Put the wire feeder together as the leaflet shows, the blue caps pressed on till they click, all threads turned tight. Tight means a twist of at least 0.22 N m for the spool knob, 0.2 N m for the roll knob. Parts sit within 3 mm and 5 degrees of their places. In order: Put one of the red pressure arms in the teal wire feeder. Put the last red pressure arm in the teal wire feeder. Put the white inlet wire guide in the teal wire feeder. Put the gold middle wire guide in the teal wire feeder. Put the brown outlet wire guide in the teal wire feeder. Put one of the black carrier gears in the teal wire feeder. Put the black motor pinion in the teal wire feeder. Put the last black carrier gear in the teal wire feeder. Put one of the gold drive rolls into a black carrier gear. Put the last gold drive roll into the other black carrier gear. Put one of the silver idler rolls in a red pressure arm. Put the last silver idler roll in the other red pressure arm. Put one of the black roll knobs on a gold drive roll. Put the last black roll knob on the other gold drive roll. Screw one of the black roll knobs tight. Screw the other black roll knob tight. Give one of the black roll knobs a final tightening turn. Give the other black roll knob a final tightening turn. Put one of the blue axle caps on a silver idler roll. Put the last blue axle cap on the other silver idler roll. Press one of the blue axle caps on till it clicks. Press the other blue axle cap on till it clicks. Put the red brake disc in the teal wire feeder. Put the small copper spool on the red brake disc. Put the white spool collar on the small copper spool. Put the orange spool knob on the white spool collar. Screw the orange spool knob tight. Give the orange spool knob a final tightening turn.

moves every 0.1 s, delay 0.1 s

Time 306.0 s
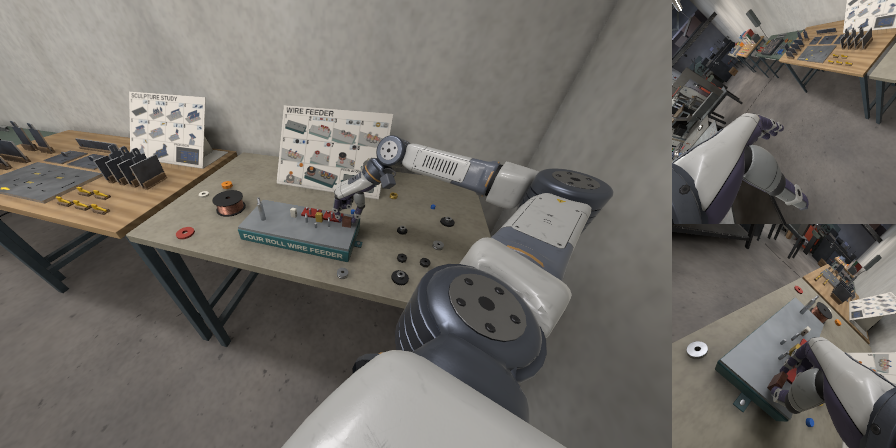C540 R504610388499600497401499511011t516529624i515566625m507545563r490543556l478542551e589560334 L347485224500600500581500441096t515512623i521394624m504394625r487393622l472396602e402496166 E445540

hold
R500500500
hold
Rt501511497i501490497
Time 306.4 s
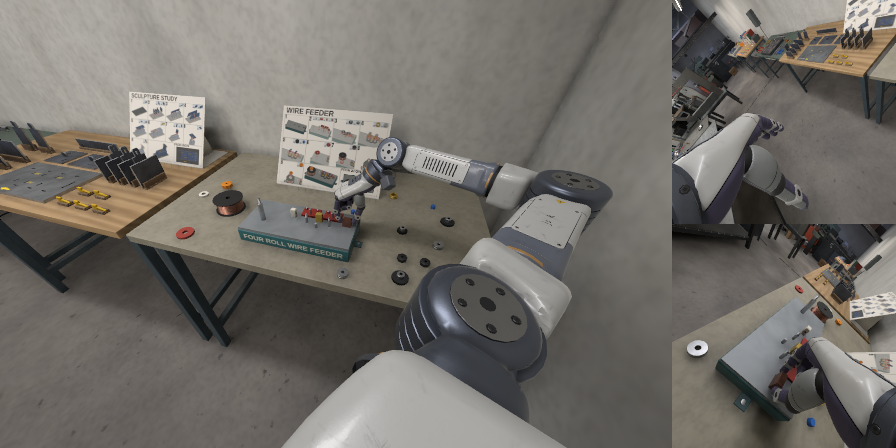C540 R505610388499600497401499511011t516529624i515566625m507545563r490543556l478542551e589560334 L347485224500600500581500441096t515512623i521394624m504394625r487393622l472396602e402496166 E445540

Rt500504499i500496499
Rt500499500i500501500
Rt500497500i500503500
Rt500496500i500503500
hold
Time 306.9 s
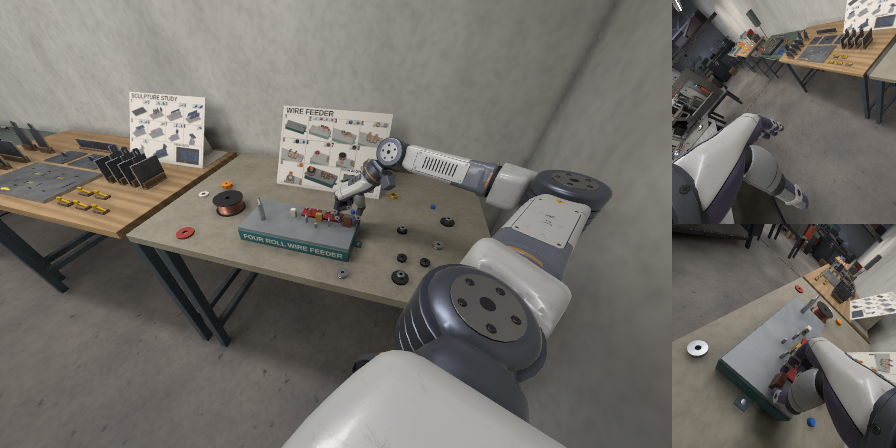C540 R505610388499600497401499511015t515527624i515569625m507545563r490543556l478542551e589560334 L347485224500600500581500441096t515512623i521394624m504394625r487393622l472396602e402496166 E445540

Rt500497500i501500500m500499503r500498502l500499502
Rm500498507r500499503l500499503
R501499500i500500501m500498507r500498507l501498506
R504491501i500501500m499499507l501499504
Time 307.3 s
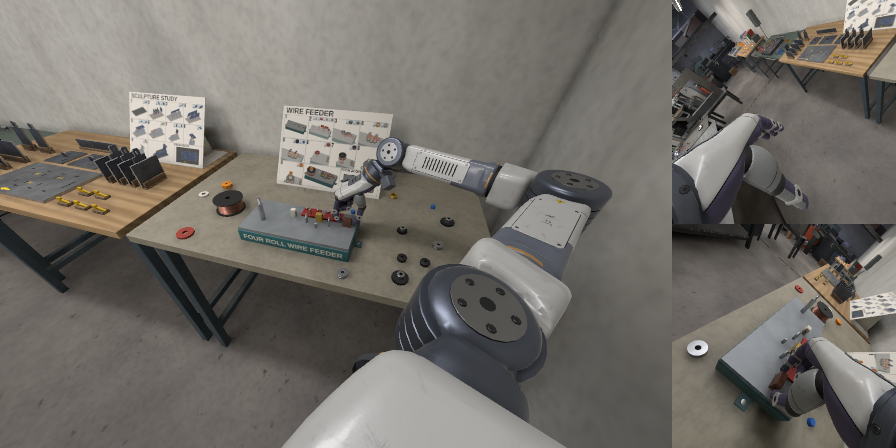C540 R505610388499600497401499511018t515524624i516569625m507543569r490541559l478540554e589560334 L347485224500600500581500441096t515512623i521394624m504394625r487393622l472396602e402496166 E445540

R511482502500501500500m499500505r500499503
R528480506501503500500m500500502r500500502l500500502
R546484510501505500500m500501501r500500502
R561490514500507500500m500500501
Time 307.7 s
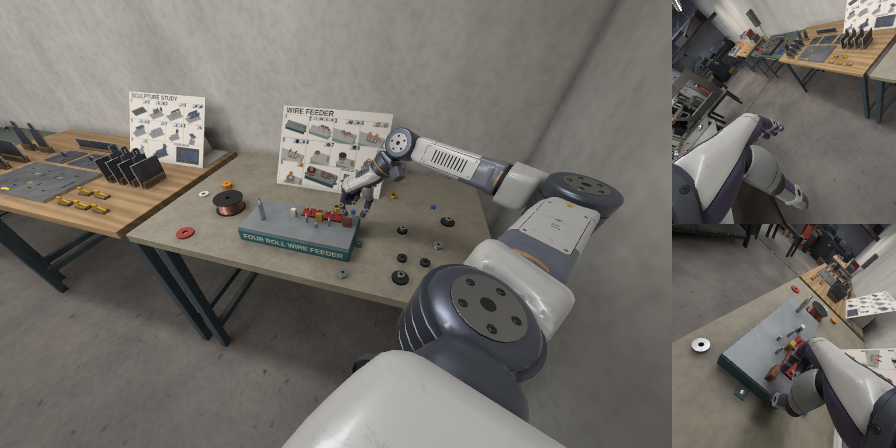C540 R512604389499600498401499514018t515524624i516571625m506543573r490540563l478540557e591560331 L347485224500600500581500441096t515512623i521394624m504394625r487393622l472396602e403496166 E446540

R569495516500509500500r500500502l501500501
R572499517500510499500m500500501l501500501
R572500516501510499500e513506477
R571502516501510499500l500499501
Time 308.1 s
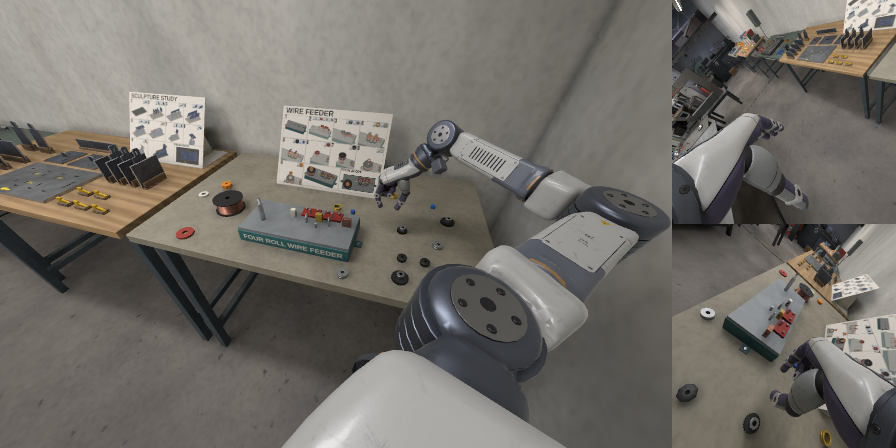C540 R542602396499600499404499527018t515524624i516571625m506543574r490540565l479540559e598562319 L347485224500600500581500441096t515512623i521394624m504394625r487393622l472396602e402496166 E445540

R571505516501510499500
R572507516500510499500
R570509516500510499500
R565513515500508499500
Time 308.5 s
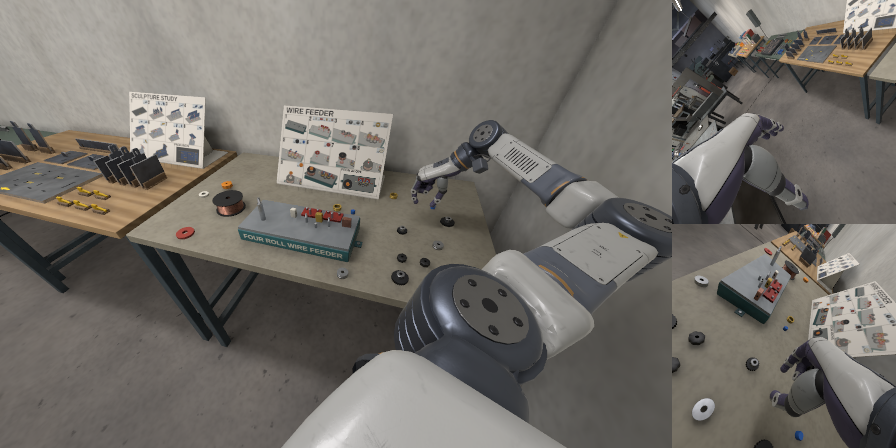C540 R569604402499600499408499540018t515524624i516571625m506543574r490540566l478539560e600563315 L347485224500600500581500441096t515512623i521394624m504394625r487393622l472396602e402496166 E445540

R556515513501506499500
R539515510501504499500
R525514506
R513512503500501499500
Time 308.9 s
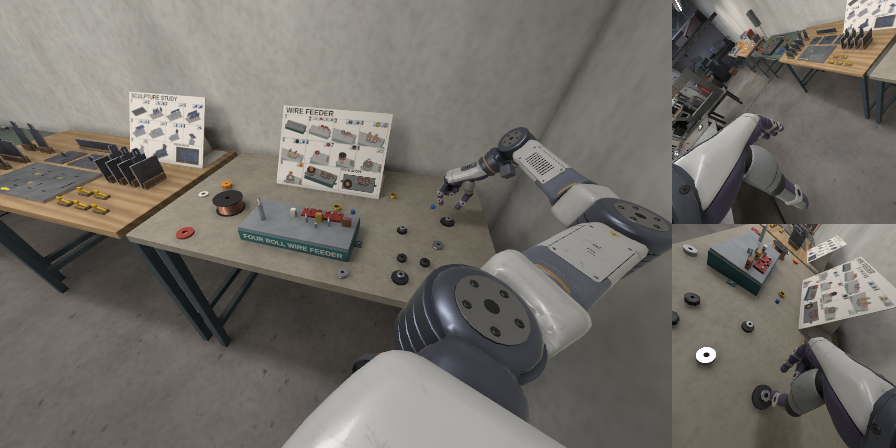C540 R586609405499600500411499546018t515524624i516571625m506543574r490540566l478539560e599564317 L347485224500600500581500441096t515512623i521394624m504394625r487393622l472396602e402496166 E445540

R506509502
R502505501
hold
hold
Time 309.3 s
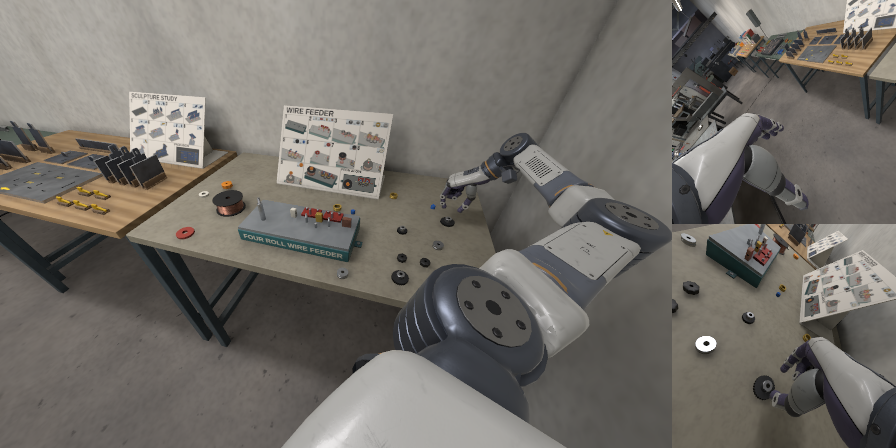C540 R588613406500600500411500546018t515524624i516571625m506543574r490540566l478539560e598565319 L347485224500600500581500441096t515512623i521394624m504394625r487393622l472396602e402496166 E445540

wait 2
R500510499t500503500i500498500
R500519498t500508499i500493499m500500498r500500499l501501499
R501523498500501499500t500503500i500498500m500501500r501500500l501500500
R500521499t499498500i499501500m500500501r500500501
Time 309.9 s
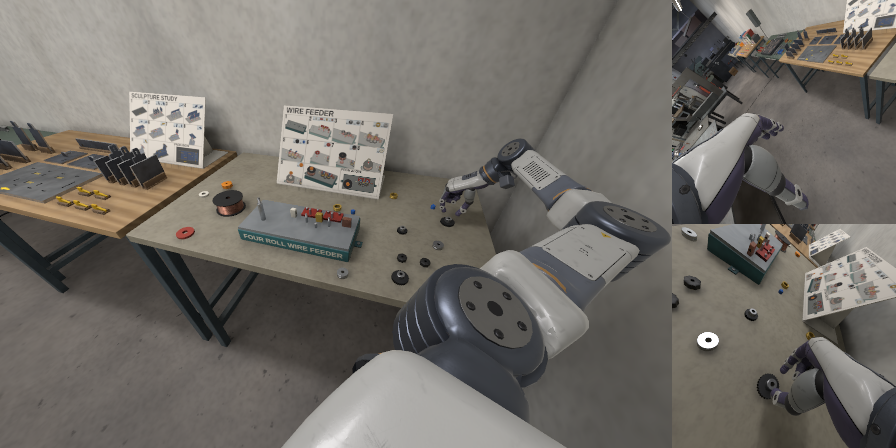C540 R588617406500600500411500546012t515528624i516567625m506543573r490540565l479539559e599566318 L347485224500600500581500441096t515512623i521394624m504394625r487393622l472396602e402496166 E446540

R500516500r500500501
R500510500t500497500
R500505500
hold
